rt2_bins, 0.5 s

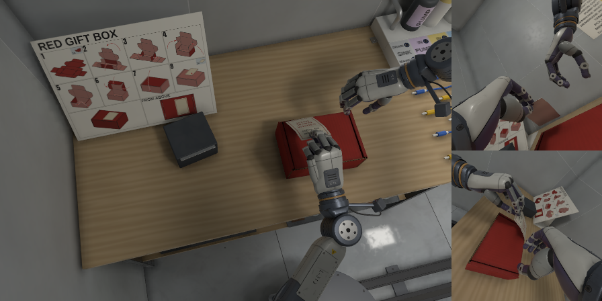R 574 -81 169, 3 8 -100, 23 97 8, 34, tips 15 22 125, 21 71 125, 4 71 125, -12 72 122, -28 74 109. L 524 46 174, 91 0 -42, -42 0 -91, 0, tips 15 -40 124, 24 -51 125, 6 -51 125, -10 -42 56, -22 -41 51. Base. Camera 251 338 921, 36 -9 -93, -23 -97 0

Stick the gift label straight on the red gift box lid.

0 128 128 128 128 128 128 166 128 128 128 128 128 128 128 128 128 128 128 128 128 128 128 123 86 115 128 127 120 255 128 128 128 128 128 128 128 128 128 128 128 128 128 128 128 128 128 128
